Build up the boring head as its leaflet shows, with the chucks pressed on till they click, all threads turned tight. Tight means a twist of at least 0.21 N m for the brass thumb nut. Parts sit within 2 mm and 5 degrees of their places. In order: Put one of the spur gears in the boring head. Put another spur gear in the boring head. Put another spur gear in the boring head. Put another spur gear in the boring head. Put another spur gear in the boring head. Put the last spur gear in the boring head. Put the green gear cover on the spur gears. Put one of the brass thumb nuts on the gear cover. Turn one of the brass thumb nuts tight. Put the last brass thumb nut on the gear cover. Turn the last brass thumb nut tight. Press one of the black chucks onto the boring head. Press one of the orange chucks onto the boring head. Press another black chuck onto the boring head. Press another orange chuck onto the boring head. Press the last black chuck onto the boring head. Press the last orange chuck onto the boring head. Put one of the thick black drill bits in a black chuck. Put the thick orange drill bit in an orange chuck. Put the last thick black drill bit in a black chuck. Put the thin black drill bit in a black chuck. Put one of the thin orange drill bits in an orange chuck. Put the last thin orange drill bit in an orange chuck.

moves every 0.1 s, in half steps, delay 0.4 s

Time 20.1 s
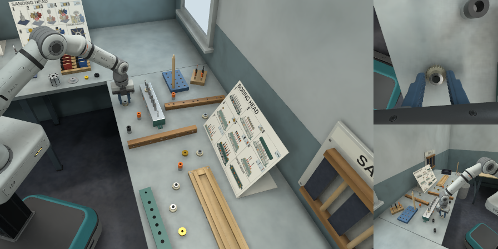C547 R429750521500600500596500528026e385631466

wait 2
R502480500
R508460502
R527440508500496500500
R546434513500494500500
R561430519500492500500
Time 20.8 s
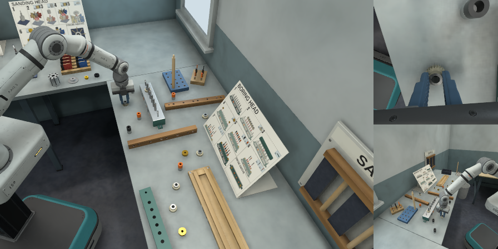C547 R429749521500600500596500528020e385630465

R569432521500492500500
R574436524500492500500
R576442524500492500500
R574450524500492500500
R567464520500492500500
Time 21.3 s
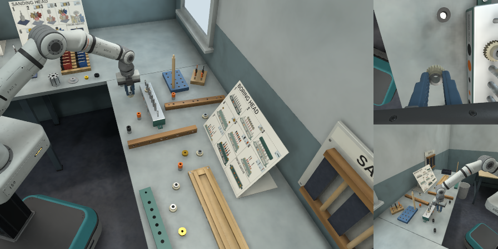C547 R441733524500600500594500533020e387629463

R552486516500494500500
R537504511
R517508506
hold
R500500500
